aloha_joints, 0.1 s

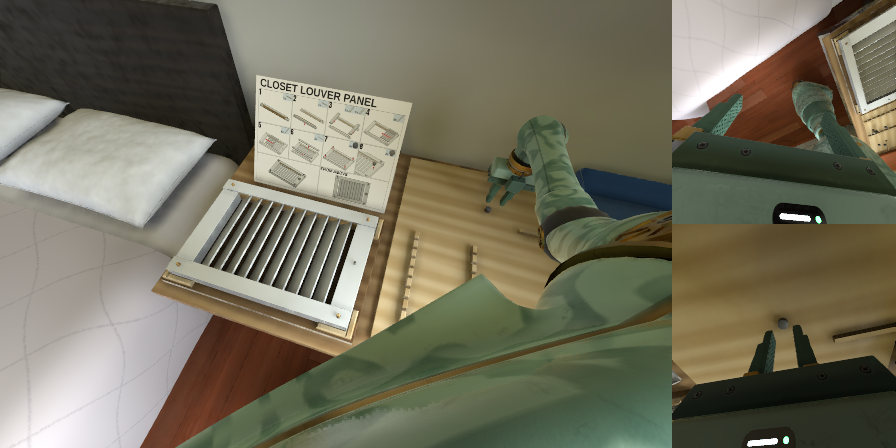R joints 19 40 28 52 59 -106 37, 329 -654 845, -1 1 -100, -72 -69 0, 26. L joints 115 -23 78 97 -63 -135 -30, 392 412 1308, 0 0 -100, 0 -100 0, 110. Torso joints 429. Base. Head -28 56. Camera 101 -34 1454, 49 -26 -83, -47 -88 0
[2.003, -0.393, 1.367, 1.695, -1.094, -2.357, -0.517, 1.00, 0.326, 0.697, 0.481, 0.904, 1.031, -1.854, 0.652, 0.23, 0.429, 0.000, 0.000, 0.000, -0.488, 0.979]

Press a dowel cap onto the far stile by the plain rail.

[2.003, -0.394, 1.366, 1.696, -1.094, -2.357, -0.518, 1.00, 0.331, 0.694, 0.460, 0.862, 0.999, -1.782, 0.615, 0.23, 0.429, 0.000, 0.000, 0.000, -0.487, 0.978]
